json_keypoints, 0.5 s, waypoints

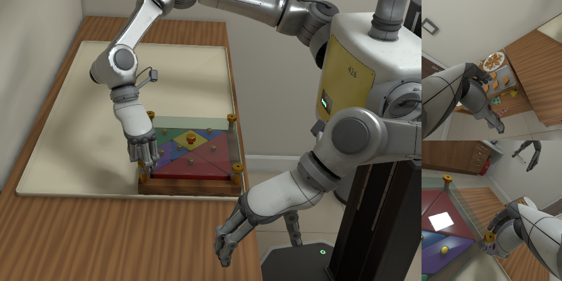R 603 3 96, 0 1 -100, -24 97 1, 34, tips 14 26 134, 25 76 135, 7 76 135, -11 43 71. L 472 423 234, 0 0 -100, -100 0 0, 104, tips 9 10 133, 25 -112 135, 6 -113 135, -11 -113 131. Base. Camera 714 936 810, -23 -79 -57, -97 24 6
{"right": {"points": [603.2, 2.7, 216.2, 609.5, -23.1, 96.0, 596.5, 29.7, 96.3], "thumb": [14.5, 25.6, 134.1], "index": [25.4, 76.4, 135.2], "middle": [7.1, 75.8, 135.0], "ring": [-10.6, 43.4, 70.8]}, "left": {"points": [471.9, 423.4, 353.8, 410.4, 423.2, 233.6, 534.1, 423.2, 234.0], "thumb": [8.8, 9.9, 133.1], "index": [24.9, -112.4, 134.9], "middle": [6.5, -112.6, 135.3], "ring": [-11.3, -113.3, 131.3]}, "base": [0.0, 0.0, 0.000]}

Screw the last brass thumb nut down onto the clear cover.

{"right": {"points": [602.7, 3.6, 231.0, 613.4, -20.7, 110.9, 591.0, 28.8, 111.2], "thumb": [14.8, 25.6, 134.2], "index": [25.6, 76.9, 135.7], "middle": [7.0, 75.9, 135.0], "ring": [-10.7, 43.9, 71.0]}, "left": {"points": [471.6, 423.3, 353.9, 410.1, 423.2, 233.7, 533.8, 423.2, 234.1]}}
